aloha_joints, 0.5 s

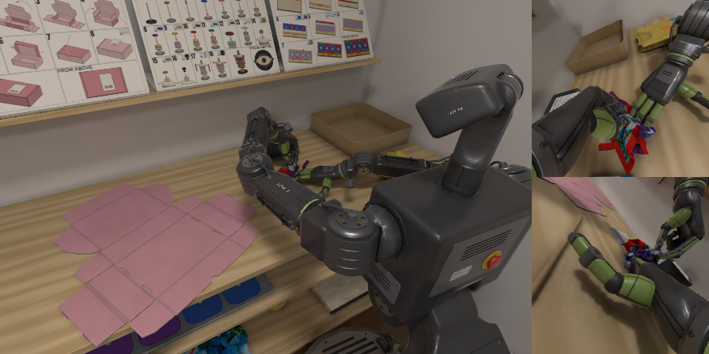R joints 56 35 -71 101 45 -42 19, 529 -25 720, 22 17 -96, 64 72 27, 96, tips 120 35 37, 26 140 101, 4 151 105, -17 140 102, -24 37 55. L joints 83 13 -74 43 109 -73 -37, 606 32 822, -23 -10 -97, -41 91 0, 0, tips 17 -45 121, 22 -59 126, 4 -51 122, -10 -43 56, -22 -42 51. Torso joints 265. Base. Camera -291 546 1466, 75 -34 -57, -40 -91 2
[1.450, 0.232, -1.295, 0.746, 1.894, -1.274, -0.645, 0.00, 0.017, -0.045, 0.121, 0.022, -0.059, 0.126, 0.004, -0.051, 0.122, -0.010, -0.043, 0.056, -0.022, -0.042, 0.051, 0.976, 0.615, -1.238, 1.755, 0.791, -0.740, 0.324, 0.99, 0.120, 0.035, 0.037, 0.026, 0.140, 0.101, 0.004, 0.151, 0.105, -0.017, 0.140, 0.102, -0.024, 0.037, 0.055, 0.265, 0.000, 0.000, 0.000]

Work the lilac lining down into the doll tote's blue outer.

[1.441, 0.273, -1.340, 0.893, 1.921, -1.187, -0.443, 0.00, 0.021, -0.076, 0.102, 0.020, -0.035, 0.114, 0.005, -0.037, 0.114, -0.010, -0.042, 0.056, -0.021, -0.042, 0.051, 0.980, 0.613, -1.240, 1.753, 0.796, -0.746, 0.322, 0.99, 0.120, 0.035, 0.037, 0.026, 0.139, 0.101, 0.004, 0.149, 0.105, -0.016, 0.140, 0.103, -0.024, 0.037, 0.055, 0.264, 0.000, 0.000, 0.000]
